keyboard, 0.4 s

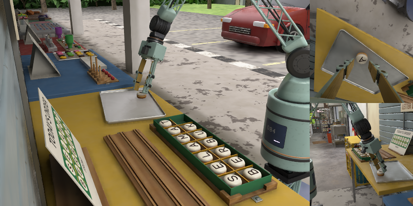R -77 479 1465, -30 91 -29, 69 0 -72, 61. Camera 532, 0 36 93, 100 1 0

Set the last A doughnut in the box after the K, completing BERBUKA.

> a1 f10
